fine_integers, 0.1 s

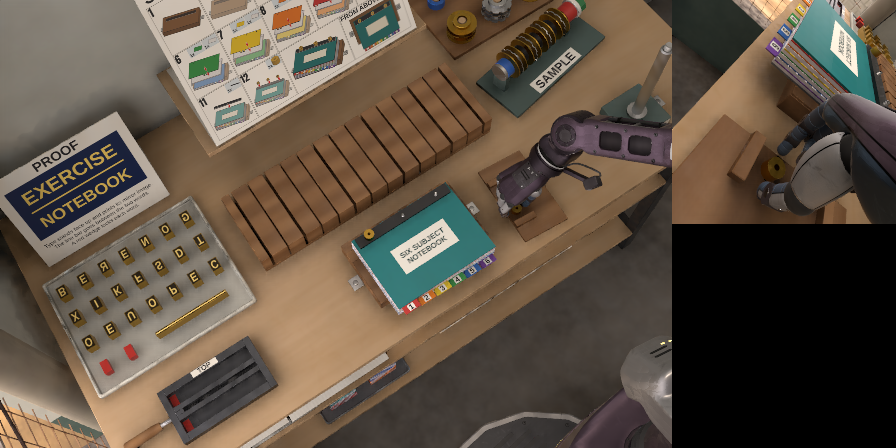R 460 -273 18, 0 0 -100, 23 97 0, 17, tips 13 19 104, 13 60 105, 6 36 62, -8 33 56, -18 32 50. Base. Camera 140 264 1413, 34 -18 -92, -64 -76 -9
46031,-27264,1849,-3672,-31184,-9,1654,1257,1913,10433,1270,6021,10509,561,3634,6223,-812,3342,5553,-1779,3230,4997,0,0,0

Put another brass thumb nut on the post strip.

46025,-27254,1799,-3682,-31193,-4,1210,1257,2313,10433,1270,5621,10509,559,3635,6233,-812,3442,5563,-1761,3231,5009,9,20,1
